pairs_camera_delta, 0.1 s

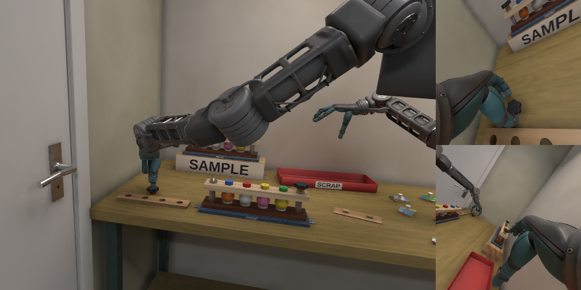R 440 -69 1190, -54 80 24, -83 -56 -1, 96, tips 15 -12 123, 21 106 124, 4 106 125, -13 107 122. L -221 125 1022, -6 98 21, 22 22 -95, 49, tips 15 -15 124, 24 -79 125, 7 -78 125, -10 -40 66. Base. Camera 1263, 6 -97 -22

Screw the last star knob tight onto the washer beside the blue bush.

R: position x=+0 y=+0 z=+0 thumb thumb_x=+0 thumb_y=+0 thumb_z=+0 | L: position x=-1 y=+13 z=+3 rotation rx=+0.0 ry=+0.0 rz=+0.1 grip=-10 thumb thumb_x=+0 thumb_y=-5 thumb_z=+0 index index_x=+0 index_y=+5 index_z=+0 middle middle_x=+0 middle_y=+5 middle_z=+0 ring ring_x=+0 ring_y=+0 ring_z=+0
